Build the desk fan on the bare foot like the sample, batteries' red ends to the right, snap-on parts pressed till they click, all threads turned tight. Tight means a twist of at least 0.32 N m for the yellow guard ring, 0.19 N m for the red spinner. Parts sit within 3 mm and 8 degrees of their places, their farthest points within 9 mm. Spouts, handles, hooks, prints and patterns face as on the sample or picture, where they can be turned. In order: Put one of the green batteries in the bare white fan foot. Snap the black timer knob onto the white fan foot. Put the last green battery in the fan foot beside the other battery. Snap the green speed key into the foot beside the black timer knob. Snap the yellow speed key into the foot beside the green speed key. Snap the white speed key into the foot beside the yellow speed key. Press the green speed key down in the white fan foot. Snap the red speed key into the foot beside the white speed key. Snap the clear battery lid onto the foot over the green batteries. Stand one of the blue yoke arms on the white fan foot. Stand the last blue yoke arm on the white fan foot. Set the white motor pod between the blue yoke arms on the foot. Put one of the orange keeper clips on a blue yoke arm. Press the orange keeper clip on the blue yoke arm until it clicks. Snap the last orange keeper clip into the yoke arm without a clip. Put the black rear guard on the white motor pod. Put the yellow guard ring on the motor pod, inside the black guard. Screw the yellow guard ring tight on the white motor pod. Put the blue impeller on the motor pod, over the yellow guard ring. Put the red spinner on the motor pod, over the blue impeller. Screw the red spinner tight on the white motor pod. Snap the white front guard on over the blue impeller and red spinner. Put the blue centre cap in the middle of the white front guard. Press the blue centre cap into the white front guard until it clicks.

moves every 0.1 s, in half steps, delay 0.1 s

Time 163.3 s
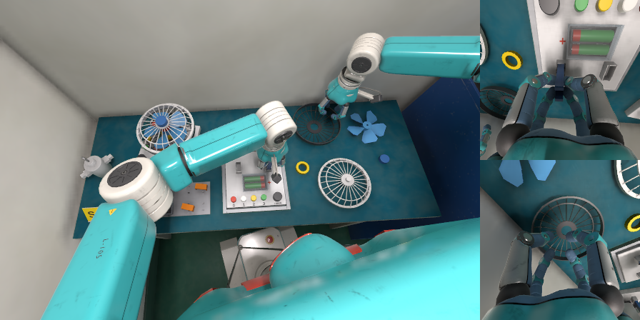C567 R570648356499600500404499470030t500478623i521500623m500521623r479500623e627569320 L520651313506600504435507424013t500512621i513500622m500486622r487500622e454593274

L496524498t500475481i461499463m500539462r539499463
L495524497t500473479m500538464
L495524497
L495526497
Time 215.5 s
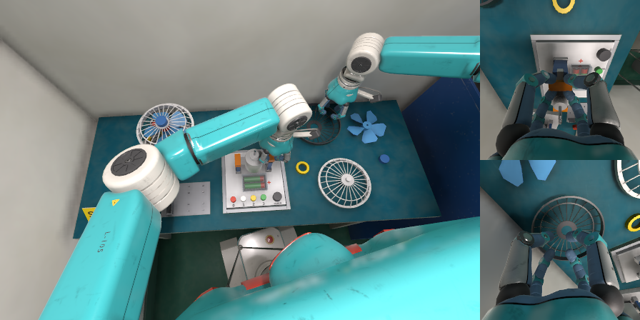C567 R570648357500600500404499470030t500478623i521500623m500521623r479500623e627570320 L519641313496600500575503433021t500517622i517500622m500483622r483500622e458587278

L503506499498506504500i468498477r531498478
L503506499500506504500i468498477r531498478
L503506499i468498477r531498478
L503508499i468498477r531498478
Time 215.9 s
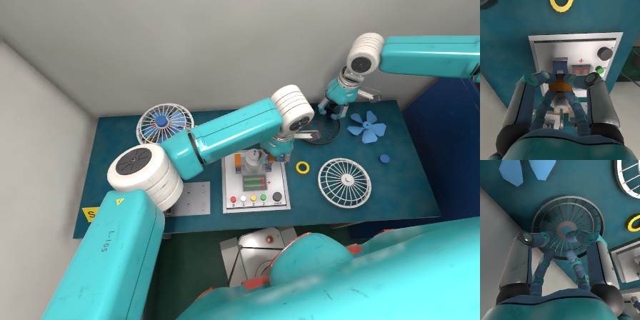C567 R570648357500600500404499470030t500478623i521500623m500521623r479500623e627570320 L520642314493600500572504431021t500517622i517500622m500483622r483500622e460587278

L501510498i468498477r531498478
L501508498i468498477r531498478
L501508498i468498477r531498478
L501508498i468498477r531498478
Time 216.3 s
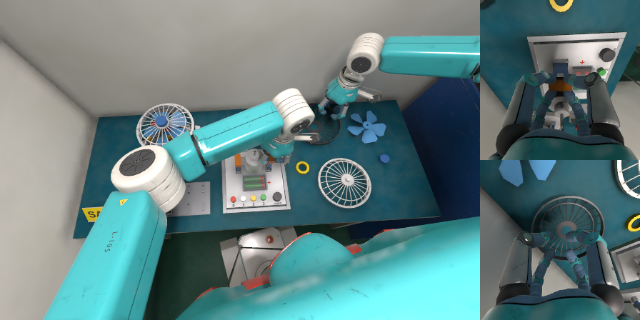C567 R570648357500600500404499470030t500478623i521500623m500521623r479500623e627570320 L520645314493600500572505430021t500517622i517500622m500483622r483500622e461588278

L499508497i468498477r531498478
L498508499i468498477r531498478
L498510499i468498477r531498478
L499510497i468498477r531498478
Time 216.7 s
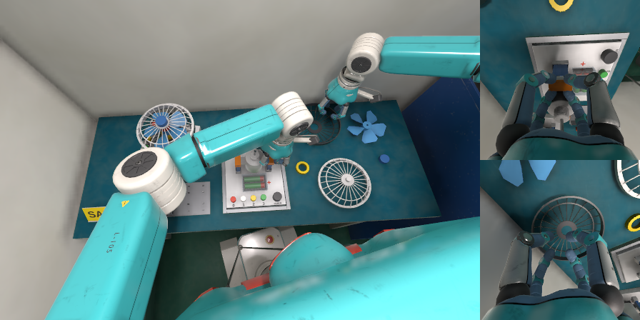C567 R570648357500600500404499470030t500478623i521500623m500521623r479500623e627570320 L520647314493600500572505430020t500517622i517500622m500483622r483500622e461589277

L496514498i468498477r531498478
L496520498i468498476m500532477r531498477
L496522498t500478487i467498476r532498477
L496526498t500477485i467500475m500533476r533500476
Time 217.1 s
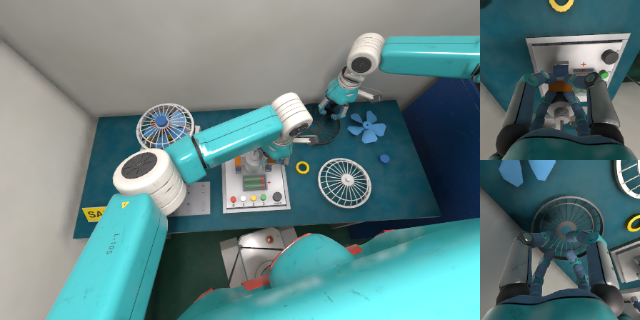C567 R570648356499600500404499470030t500478623i521500623m500521623r479500623e627570320 L520647314493600500572505430020t500517621i517500621m500483621r483500621e461589277

L495530497i466500475m500533475r533500475
L496534498i466500474
L501498503500500500500
Lt500476484i466500473m500534474r534500475
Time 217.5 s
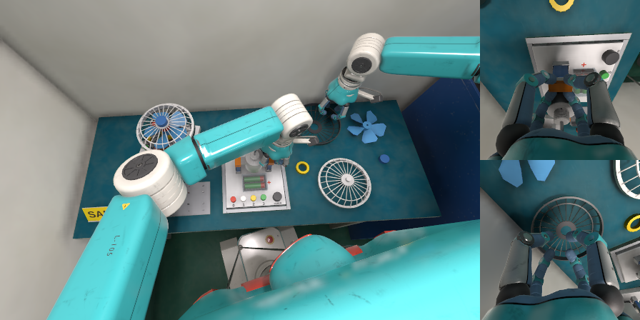C567 R570648356499600500404499470030t500478623i521500623m500521623r479500623e627570320 L520648313493600501571505430020t500517621i516500621m500483621r483500621e461589277

L499502502
hold
hold
hold
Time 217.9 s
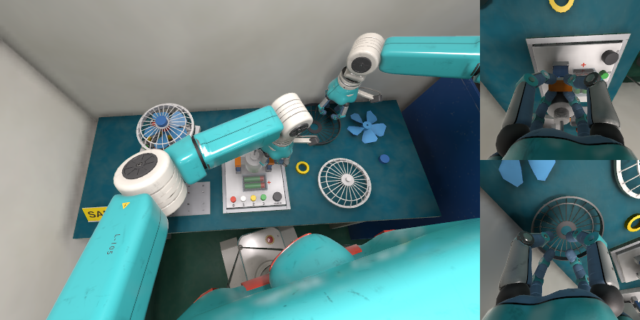C567 R570648356500600500404499470030t500478623i521500623m500521623r479500623e627570320 L520647314494600500571505430020t500516621i516500621m500483621r483500621e461590277

L496500498i465500472m500535472r535500472
L495500497t500476483
L495500497
hold
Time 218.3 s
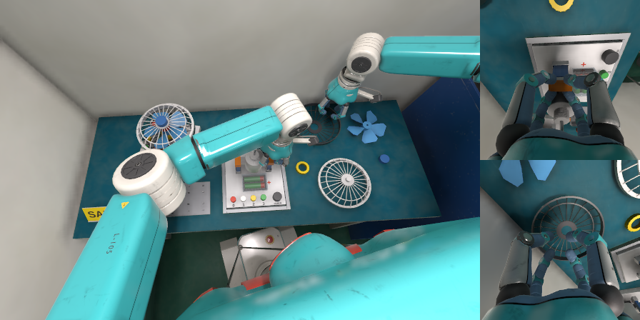C567 R570648357499600500404499470030t500478623i521500623m500521623r479500623e627570320 L520647313494600500571505430020t500516621i516500621m500483621r483500621e461590277

hold
Lt500475483i464500471m500536471r536500471
hold
hold
L501498498500500500500
hold
hold
hold
L501498498500500500500
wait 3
R504490500500502500500 L498498499t500482489i472500482m500528482r528500482
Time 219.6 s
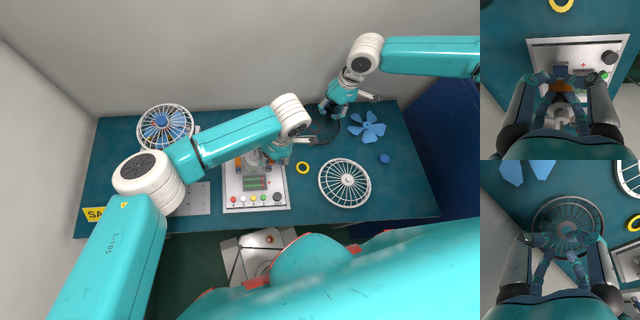C567 R570648357500600500404499470030t500478623i521500623m500521623r479500623e627570320 L520647313495600500572504430020t500516621i516500621m500483621r483500621e460590277

R510486503500506500500 L496500498501500503500t500494497i491500496m500509496r509500496
R519494507500522500500 Lt500501500i501500500m500499500r499500500
R528510512500540500500 Lt500502500i502500500m500498500r498500500
R533522515500562500500 L498500499499500502500t500503500i502500500m500498500r498500500
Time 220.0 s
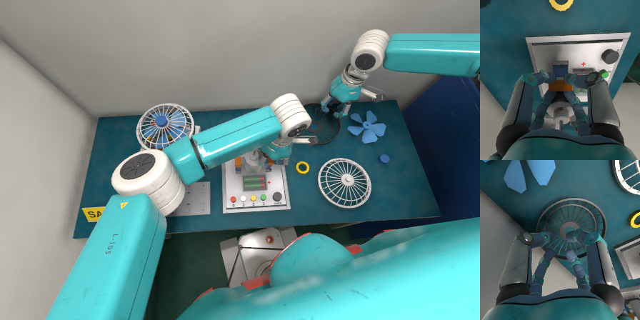C567 R572647357500600500403499477030t500478623i521500623m500521623r479500623e628569320 L520647313494600501572505430023t500518621i518500622m500481622r482500622e460590277

R534528513500574500500 Lt500504500i504500500m500496500r496500500
R534530513498574499500 L501498498t500508501i509500501m500492501r492500501
R530530511498562499500 L504496497t500510502i510500501m500491501r489500502
R521528508500540500500 L504486497t500506501i507500501m500494501r489500502
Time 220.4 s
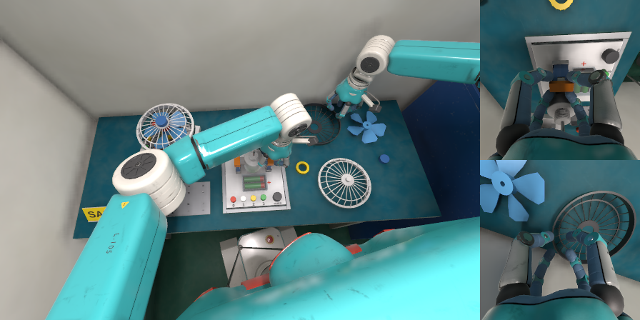C567 R579653361499600499404500526030t500478623i521500623m500521623r479500623e631572318 L520647313493600500572505430033t500523622i523500622m500477622r479500621e461590277

R512522504503516499500 L503470499i503500500
R504512500501504498500 L503444499t500499500r499500500
L501424498t500497500i498500500m500502500r504500500
L494420495500498500500t500495499i492500498m500508498r508500498
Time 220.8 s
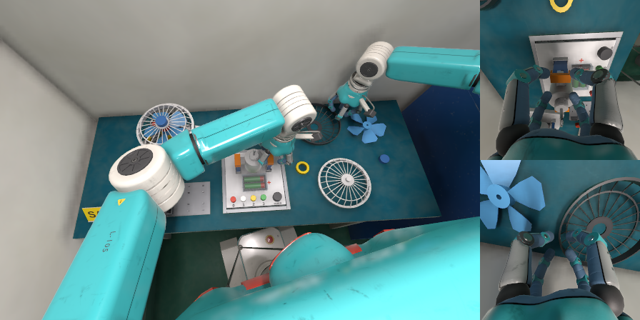C567 R582658362500600500410500544030t500478623i521500623m500521623r479500623e631575317 L520639313493600500572505430044t500529623i529500623m500471623r469500623e460587278

L479432489500494500500t500499500i498500500m500502500r502500500e469470509
R499496497 L446452482501490498500t500495499i493500498m500508498r508500498e436468503
L414474474501486498500t500501501i502500501m500498501r499500501e407480489
L395494469501480498500e391482476
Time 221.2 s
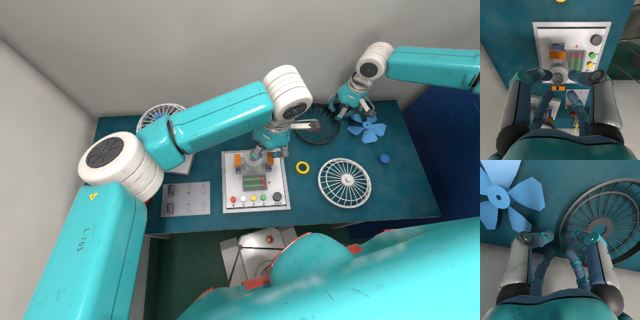C567 R582658362500600499410500544030t500478623i521500623m500521623r479500623e631576317 L512627311494600501575505434034t500524622i523500622m500477622r476500622e453581280

L388506465501476498500e387488463
L383512465501472498500e389500448
L383514465501468498500
L381514464499464497500
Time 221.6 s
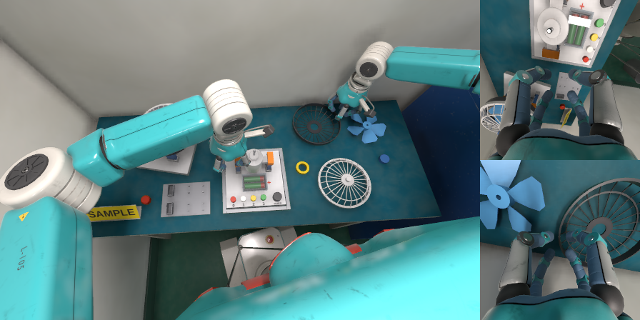C567 R582658362500600499410500544030t500478623i521500623m500521623r479500623e631576317 L488629304495600501586505450039t500526623i526500623m500474623r474500623e429578272

L383514465499464497500
L383514465501466498500
L383514465501466498500
L385512466501466498500
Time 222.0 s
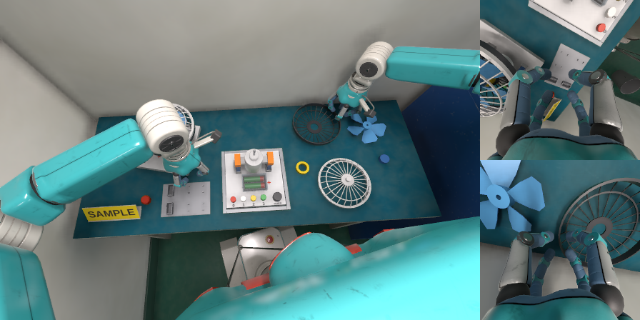C567 R582658362500600499410500544030t500478623i521500623m500521623r479500623e631576317 L462632297497600500596503474039t500526623i526500623m500474623r473500623e408580255

L383514465501468498500
L385520466501472498500
L388530468500476500500
L403554471500480500500
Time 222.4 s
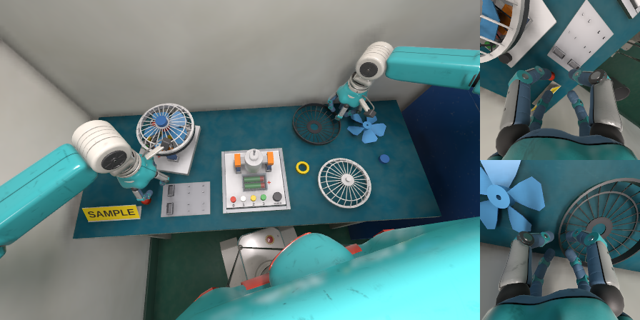C567 R582658362500600499410500544030t500478623i521500623m500521623r479500623e631576317 L437637290499600500600501497039t500526623i526500623m500474623r473500623e395577235

L422576476500486500500
L454586485500492500500
L480580495
L496560498
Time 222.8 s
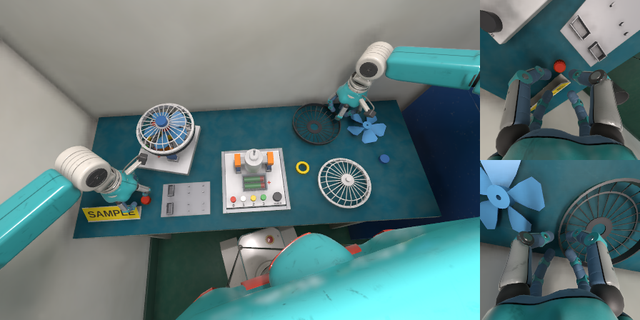C567 R582658362500600500410500544030t500478623i521500623m500521623r479500623e631576317 L423653286500600500600500506039t500526623i526500623m500474623r473500623e392580223

L501536498
L501516498
hold
hold
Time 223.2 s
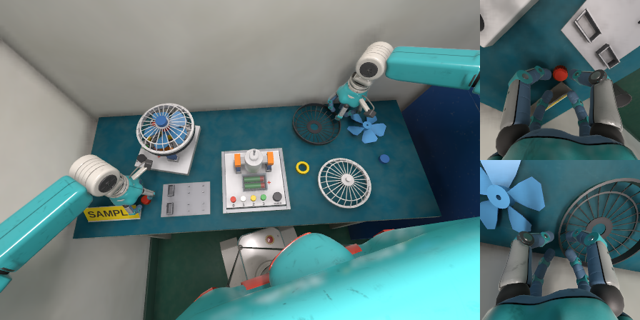C567 R582658362500600499410500544030t500478623i521500623m500521623r479500623e631576317 L423661286499600500600501506039t500526623i526500623m500474623r473500623e394585223

hold
R502502496
R502508496
R503518495502500501500
R502524496e496508500
R502520496
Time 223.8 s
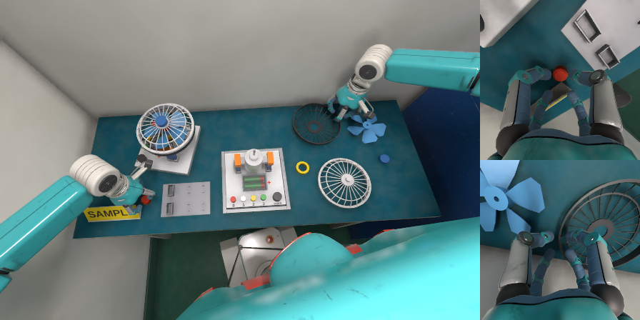C567 R582660361500600500410500544030t500478623i521500623m500521623r479500623e631577317 L423661286499600500600501506039t500526623i526500623m500474623r473500623e394585223

R500512500503500499500t500504500i496500500m500497500r503500500
Rt500505500m500496500r504500500
Rt500505500i495500500m500496500
Rt500505500i495500500m500495500r504500500
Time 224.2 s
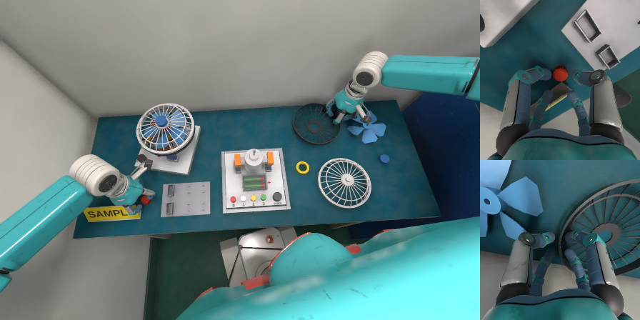C567 R582664361500600501410500544027t500480623i520500623m500520623r480500623e630578317 L423661286499600500600501506039t500526623i526500623m500474623r473500623e394585223

Rt500505500i495500500m500495500r504500500
Rt500505500i495500500m500495500r504500500
R501498498t500505500i495500500m500495500r504500500
Rt500505500i495500500m500495500r504500500
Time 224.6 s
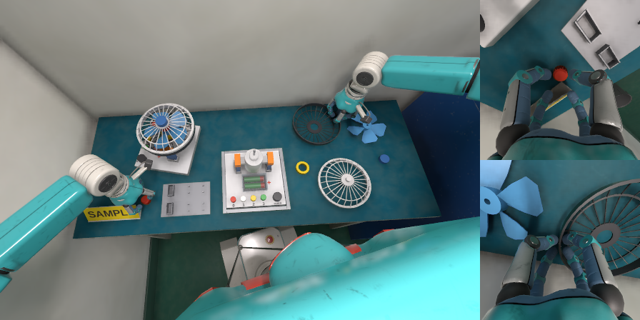C567 R582664361500600501410500544013t500487623i514500623m500514623r485500623e630578317 L423661286499600500600501506039t500526623i526500623m500474623r473500623e394585223

Rt500505500i495500500m500495500r505500500
Ri494500500m500495500r505500500
Rt500500499i500500499r505500500
Rt500499499m500500499
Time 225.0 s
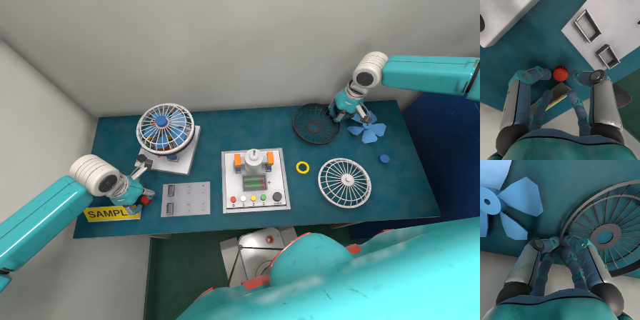C567 R582664361500600501410500544005t500492624i510500624m500510624r490500623e630578317 L423661286499600500600501506039t500526623i526500623m500474623r473500623e394585223

Rt500514492i480500487m500482488r517500489
Rt500526482i465500472m500467472r531500473
Rt500532473i459500458m500461458r538500458
Rt500530474i461500460m500462461r537500460
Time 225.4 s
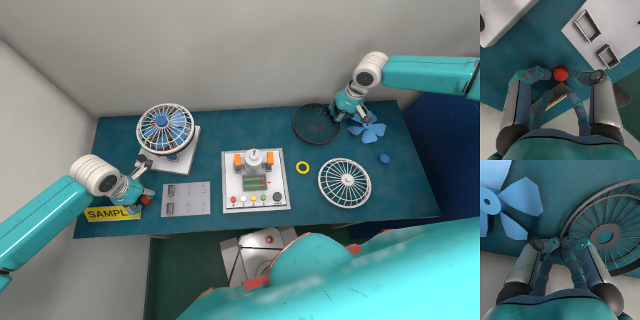C567 R582664361500600501410500544000t500493623i507500622m500507622r493500622e630578317 L423661286499600500600501506039t500526623i526500623m500474623r473500623e394585223

hold
hold
R501484498
R501468498
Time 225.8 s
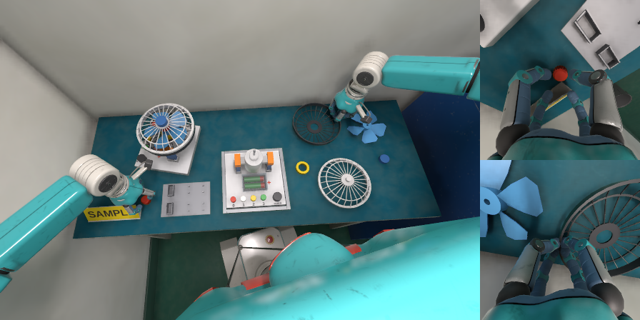C567 R582664361500600501410499544000t500494622i507500622m500506622r493500622e630578317 L423661286499600500600501506039t500526623i526500623m500474623r473500623e394585223

R500442500
R496420498500496500500
R477410488500488500500
R454414476500482500500r537500459
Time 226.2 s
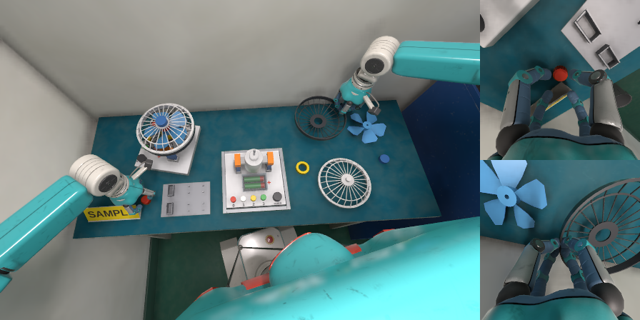C567 R582653361500600501410499543000t500494622i506500622m500506622r493500622e633572317 L423661286499600500600501506039t500526623i526500623m500474623r473500623e394585223

R428422466498474499500
R409432458498466499500e460472522
R400440454500458500500e447476525
R400446454500456500500e441480524
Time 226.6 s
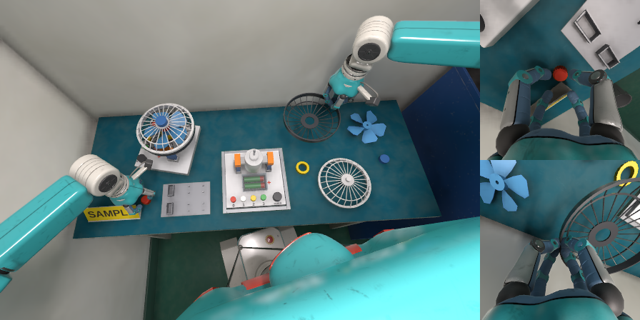C567 R565635354500600501402500521000t500494622i506500622m500506622r493500622e629565320 L423661286499600500600501506039t500526623i526500623m500474623r473500623e394585223

R400448454499456502500
R400448454499456502500
R398446453500458500500
R397448452500462500500
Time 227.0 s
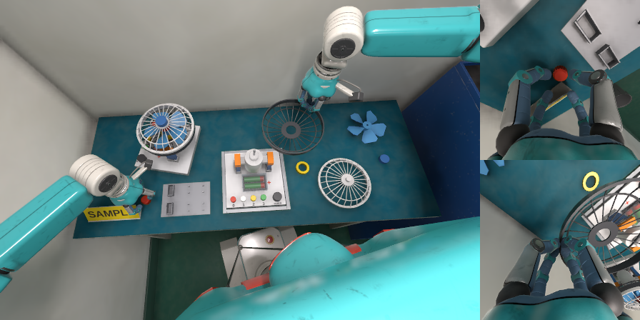C567 R543624344499600501401500488000t500494622i506500622m500506622r493500622e615561325 L423661286499600500600501506039t500526623i526500623m500474623r473500623e394585223

R397454455500472500500i462499461r538499458
R404462456500480500500
R424482464500488500500
R446504475499494502500e448500496
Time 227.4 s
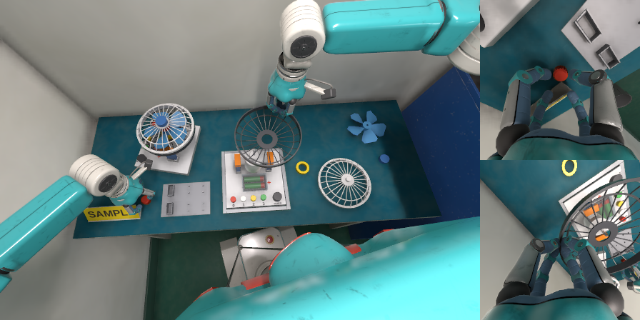C567 R522616334500600501405500469000t500494622i506500622m500506622r493500622e596558327 L423661286499600500600501506039t500526623i526500623m500474623r473500623e394585223

R473522486
R491524495
R501516498
hold
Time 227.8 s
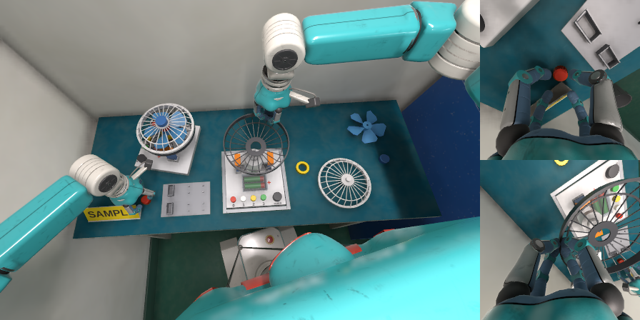C567 R516620332499600500405500468000t500494622i506500622m500506622r493500622e588560326 L423661286499600500600501506039t500526623i526500623m500474623r473500623e394585223

R501498498
hold
Rt500529475i462499462r538499457
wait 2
R501500498497500501500
R499506497495500504500
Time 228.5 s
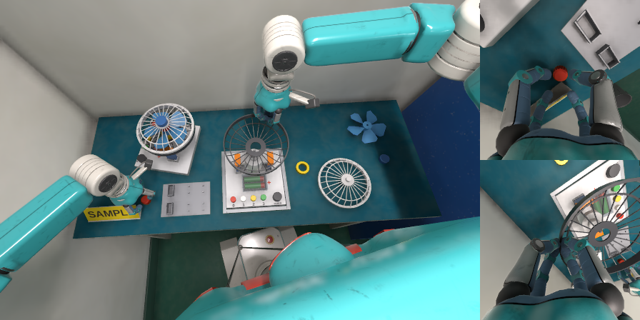C567 R516621332499600500405499468000t500494622i506500622m500506622r493500622e588560326 L423661286499600500600501506039t500526623i526500623m500474623r473500623e394585223

R499516497493500505500
R501528498493500505500
R499536497i462499461r538499456
R499538497i462499461r538499456
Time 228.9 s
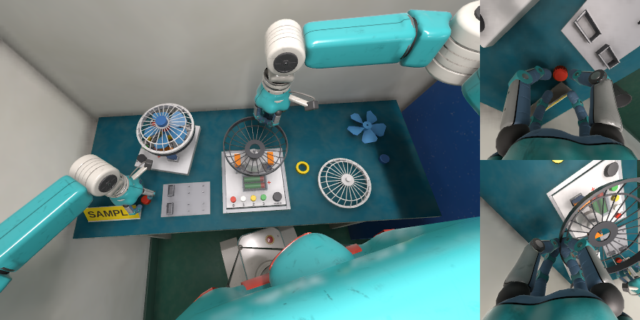C567 R516625332496600496405495468000t500494622i506500622m500506622r493500622e590563326 L423661286499600500600501506039t500526623i526500623m500474623r473500623e394585223

R499528497i462499461r538499456
R501518498i462499461r538499456
Ri462499462r538499456
R501500498i462499462r538499456
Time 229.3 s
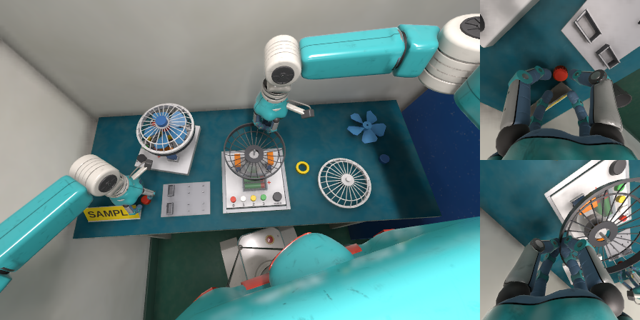C567 R516632332496600495405494468000t500494622i506500622m500506622r493500622e589568325 L423661286499600500600501506039t500526623i526500623m500474623r473500623e394585223

Ri462499462r538499456
Ri462499462r538499456
Ri462499462r538499456
R501500498i462498462r538499456
R501504498i462498462r538499456
R501508498i462498461r538499455
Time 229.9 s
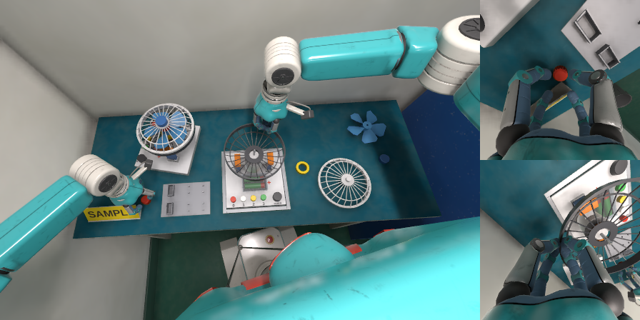C567 R516632332496600496405494468000t500494622i506500623m500506622r493500622e589568325 L423661286499600500600501506039t500526623i526500623m500474623r473500623e394585223

R501508498i462498461r538499455
R501508498i462498462r538499455
R501508498i462498462r538499455
R501508498i462498462r538499455
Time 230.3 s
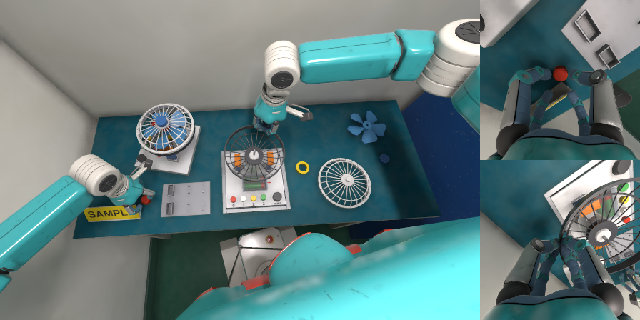C567 R516634332496600496405494468000t500494622i506500623m500506622r493500622e589569325 L423661286499600500600501506039t500526623i526500623m500474623r473500623e394585223

R501506498i462498462m500463462r538499455
R501506498i462498462r538499455
R501506498i462498462r538499455
R501508498i462498462r538498455
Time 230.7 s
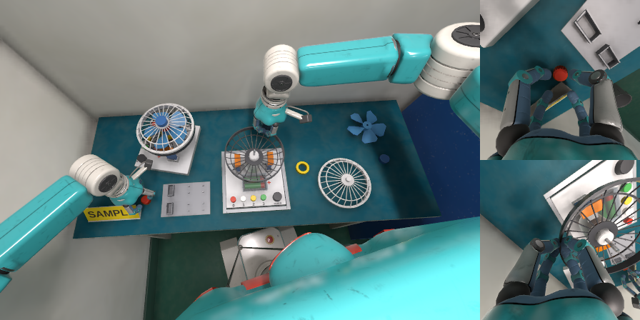C567 R516637332496600496405495468000t500494622i506500623m500506622r493500622e589570325 L423661286499600500600501506039t500526623i526500623m500474623r473500623e394585223

R501508498i462498462r538498455
Ri462498462r538498455
Ri462498462r538498455
R501498498i462498462r538498455
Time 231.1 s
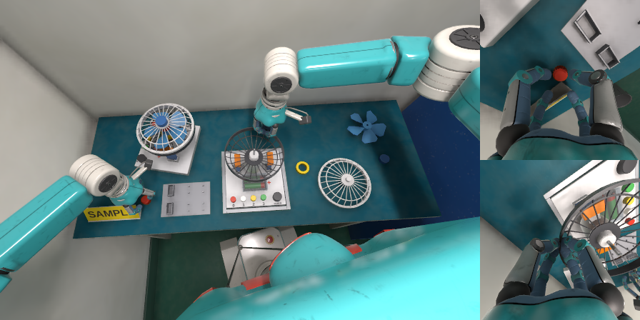C567 R516638332495600495405494468000t500494622i506500623m500506622r493500622e589571325 L423661286499600500600501506039t500526623i526500623m500474623r473500623e394585223

Ri462498462r538498455
Ri462498462r538498454
Ri462498462r538498454
Ri462498462r538498454
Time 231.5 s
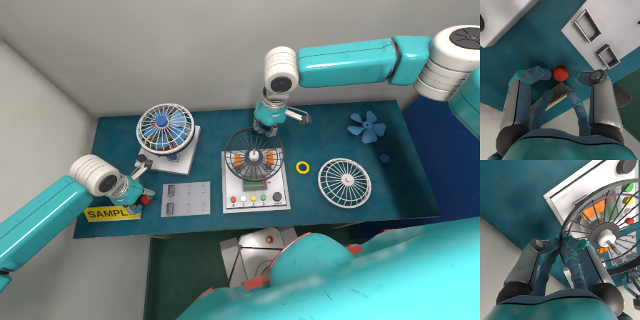C567 R516638332496600495405494468000t500494622i506500623m500506622r493500622e589571325 L423661286499600500600501506039t500526623i526500623m500474623r473500623e394585223

Ri462498462r538498454
Rt500520485i472498478m500473478r530498473
R499498497t500505497i492499496m500493496r509499495
R499496497t500499500i501500500m500501500r499500500
Rt500498500i502500500m500502500r498500500
Rt500497499i503500499m500503499r497500499
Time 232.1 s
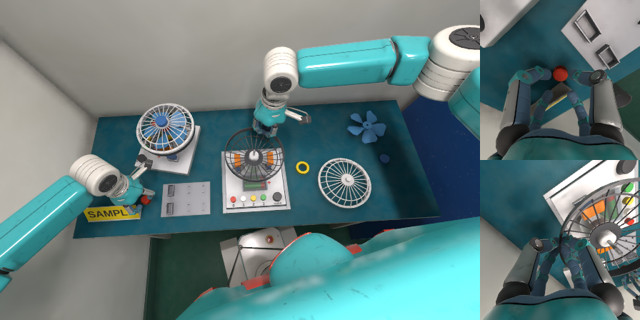C567 R516638332496600495405494468003t500492623i508500623m500508623r491500623e589571325 L423661286499600500600501506039t500526623i526500623m500474623r473500623e394585223

Rt500496499i506500499m500505499r495500499
Rt500489500i512500500m500511500r489500500
Rm500511501
Rt500494501i506500501m500507501r494500501
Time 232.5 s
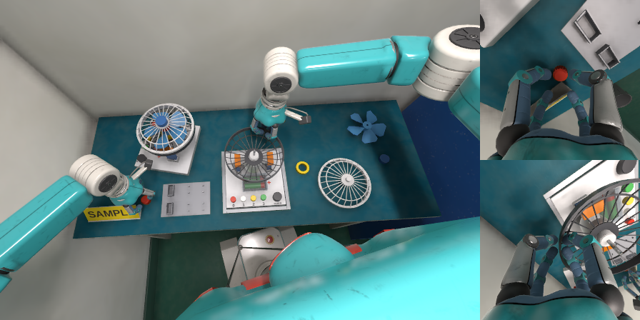C567 R516638332496600495405494468018t500483623i516500622m500515622r484500622e589571325 L423661286499600500600501506039t500526623i526500623m500474623r473500623e394585223

Rr498500501
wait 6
R501492498
R501480498
R505468498
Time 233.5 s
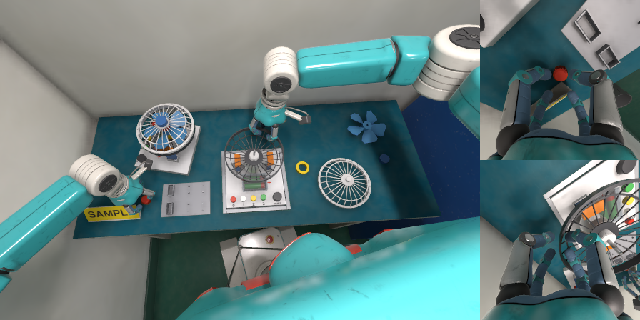C567 R516637332496600495405494468026t500480623i520500623m500520623r480500623e589571325 L423661286499600500600501506039t500526623i526500623m500474623r473500623e394585223

R514464498500498500500
R530470495500490500500t500494500i506500500m500506501r494500500
R556492486502474501500t500486500i514500500m500514501r486500500
R577512476504454500500
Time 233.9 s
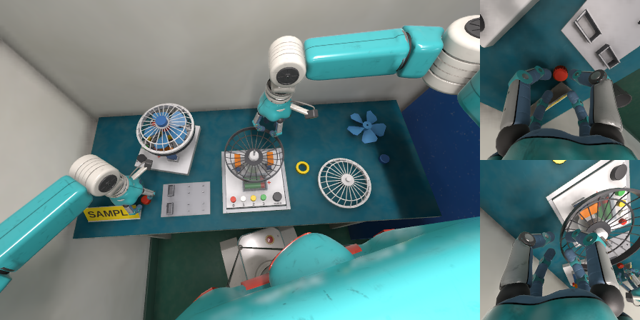C567 R519631332496600495406494465029t500479623i521500623m500521623r479500623e592567326 L423661286499600500600501506039t500526623i526500623m500474623r473500623e394585223

R583522466504434500500m500509500
R579524455504418500500
R573526450506410501500i502500500
R564534449505410498500e544498493
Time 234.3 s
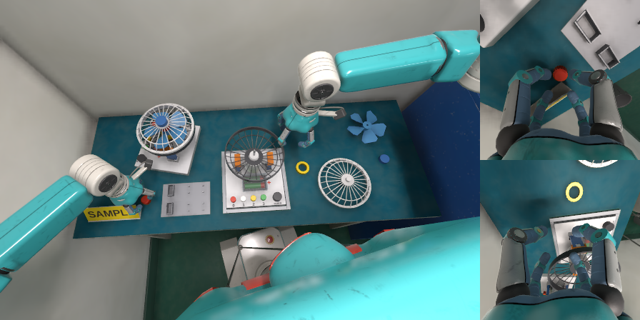C567 R536635325497600497432496427054t500466623i533500623m500533624r467500623e608568325 L423661286499600500600501506039t500526623i526500623m500474623r473500623e394585223

R551556457505412498500e529512492
R538576470504420497500e513524493
R522588482503438499500e497538492
R509584491503460499500e488544492
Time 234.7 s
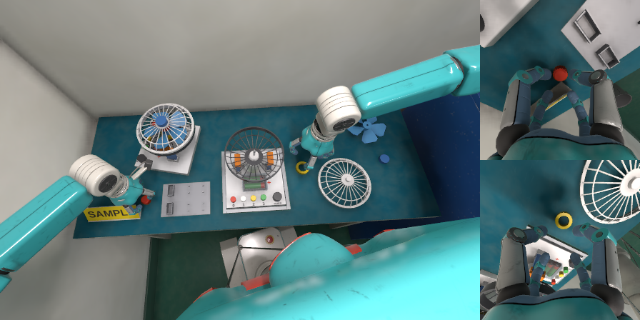C567 R547647316500600500489500401054t500466623i534500623m500534624r466500623e615570324 L423661286499600500600501506039t500526623i526500623m500474623r473500623e394585223

R502562496501482498500
R501536498
R500514500
hold
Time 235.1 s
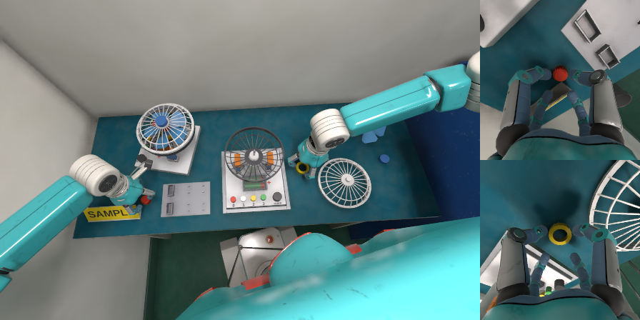C567 R548661315501600501507501400054t500466623i534500623m500534624r466500623e613577322 L423661286499600500600501506039t500526623i526500623m500474623r473500623e394585223

hold
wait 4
R501502498
R501510498
R501520498
